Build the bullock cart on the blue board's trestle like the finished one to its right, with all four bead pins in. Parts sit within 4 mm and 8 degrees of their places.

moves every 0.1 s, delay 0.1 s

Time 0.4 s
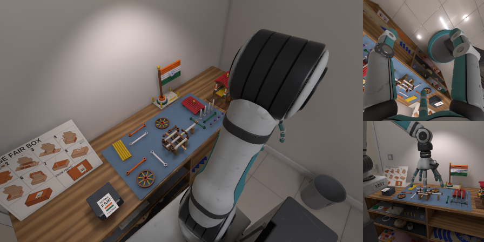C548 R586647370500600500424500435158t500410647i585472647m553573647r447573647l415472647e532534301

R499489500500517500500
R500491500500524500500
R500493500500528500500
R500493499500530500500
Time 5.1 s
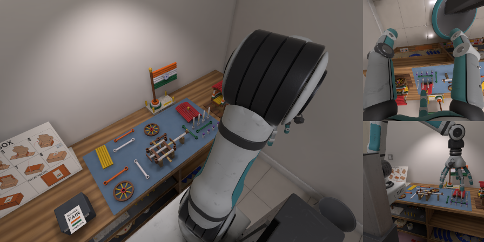C548 R586638370500600500406500533158t500410647i585472647m553573647r447573647l415472647e529532298

R496487505t500505502i493502503m496494503r504494503l507502503
R495493508t500501500i499500500m500499500r500499500l501500500
R495499511t500502499i498501499m499498499r501498499l502501499
R494504513t500507502i489504503m493491503r507491503l511504503
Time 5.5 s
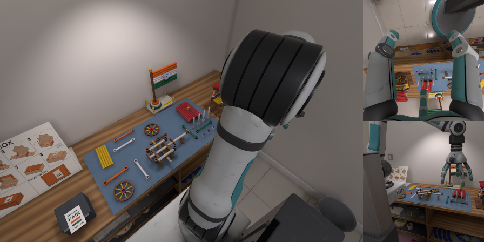C548 R584633374500600500406500533157t500413647i582473648m551570648r449570648l418473648e528532297

R493507514t500500499i501500499m501501499r499501499l499500499
R492507515t500501499i501500499m500501499r500501499l499500499
R491508515t500501499i501499498m501501498r499501498l499500498
R492508514t500504500i498500499m498497499r502497499
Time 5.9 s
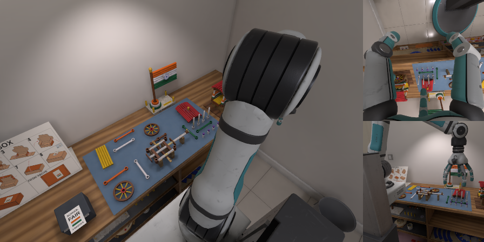C548 R581636380500600500406500533152t500416647i579474647m549568647r451568647l421474647e530533301

R492508515t500505500i497501499l503501499
R492508515i497501499m498497499r502497499l503501499
R492507515t500503500i496502500m498497500r502497500l504501500
R492508514t500503500i495502500m497497500r503497500l505501500
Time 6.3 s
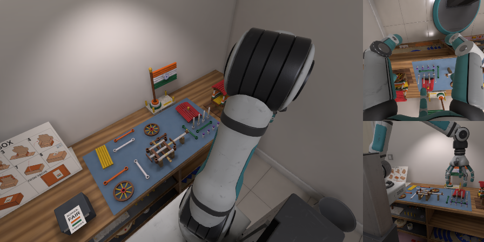C548 R577641387500600500406500533140t500422647i574476646m546563647r454563647l425476647e531535307

R493508515t500506500i495502500m497496500r503496500l505501500
R492508515t500503500i495501500l505501500
R492507514t500505500i495501500m497496500r503496500l505502500
R492507514t500507500i495502500m497496500r503496500l505502500
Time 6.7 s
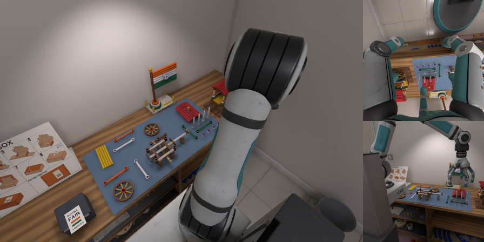C548 R574644393500600500406500533131t500427647i569477647m543560647r457560647l431477647e532537311

R492507514t500508500i495502500m497496500r503496500l505502500
R492508515t500507500i495502500m497496500r503496500l505502500
R492508515t500505500i495502500m497496500r503496500l505502500
R493508514t500505500i495502500m497496500r503496500l505502500
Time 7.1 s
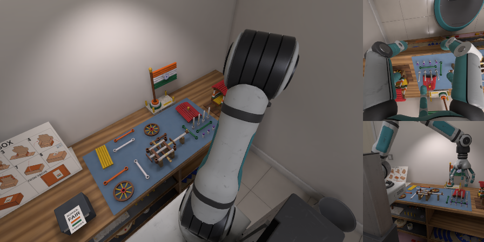C548 R570648401500600500406500533116t500437647i562480646m539554647r461554647l437480646e533540318

R492507514t500504500i495502500m497496500r503496500l505501500
R492508514t500500499i495501500m497496500r503496500l505501500
R492508514t500502500i495501500m497496500r503496500l505501500
R492507514i495501500m497496500r503496500l505502500
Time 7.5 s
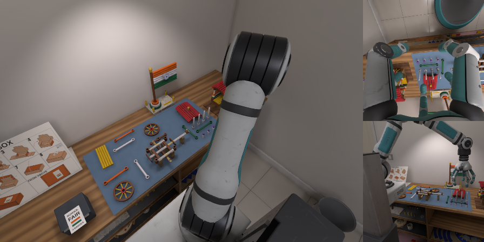C548 R567652408500600500406500533106t500439646i557482646m536550647r464550647l443481646e533542324

R492507514t500503500i495502500m497496500r503496500l505502500
R493507514t500504500i495502500m497496500r503496500l505502500
R492508514t500505500i495502500m497496500r503496500l505502500
R492507515t500506500i495501500m497496500r503496500l505502500
